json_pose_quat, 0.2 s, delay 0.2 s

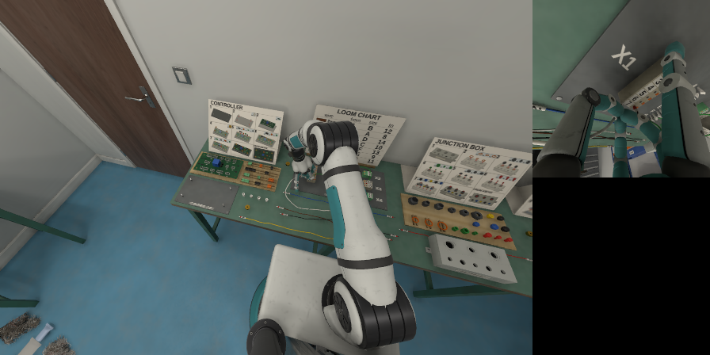R 621 138 895, -5 -42 -91, -13 -90 42, 1, tips 0 -8 132, 95 -31 143, 4 4 130, -8 9 134, -89 -29 145. Base. Camera 12 206 1760, 53 14 -83, 25 -97 0
{"arm": {"position": [0.621, 0.138, 0.895], "rotation": [0.214, 0.974, -0.068, -0.012], "gripper": 0.001, "thumb": [0.000, -0.008, 0.132], "index": [0.095, -0.031, 0.143], "middle": [0.004, 0.004, 0.130], "ring": [-0.008, 0.009, 0.134], "little": [-0.089, -0.029, 0.145]}, "base": [0.000, 0.000, 0.000]}

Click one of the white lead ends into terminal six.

{"arm": {"position": [0.624, 0.138, 0.895], "gripper": 0.000, "thumb": [0.000, -0.003, 0.128], "index": [0.100, -0.033, 0.140], "middle": [0.002, 0.003, 0.128], "ring": [-0.003, 0.003, 0.128]}}
